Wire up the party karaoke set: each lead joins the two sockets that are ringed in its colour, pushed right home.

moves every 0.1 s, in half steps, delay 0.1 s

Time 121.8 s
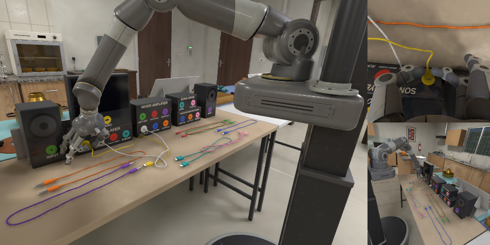C519 R404600444479594526430504429012t500480659i530594677m500515662r470593676e484463409

R496498506498500498500t500519487m500470478
R496500506504500504500t500521486m500467475
R498500506504500506500t500523484m500465472
R498500506
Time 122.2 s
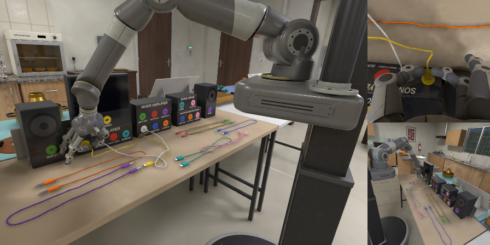C519 R404600444480594526430504429012t500480659i530594676m500515661r470595676e484464409

hold
hold
R494498508500498498500
R493496510498496498500
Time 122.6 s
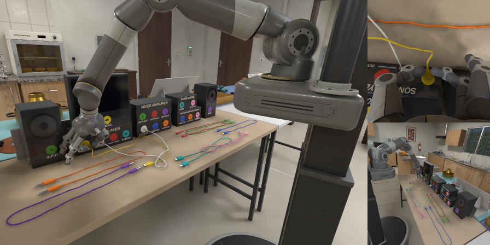C519 R404600445478594526430504429012t500480659i530595676m500515661r470594676e484463409

R491498511498496498500
R489498511500496500500
R489498511500494500500
R487496511500494500500
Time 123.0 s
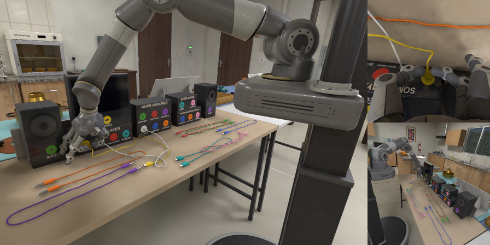C519 R403600445479595525432504427012t500480659i530595676m500515661r470594676e484464411

R487498513500494502500
R485498513500494502500
R485498511500494500500
R483496511500492500500
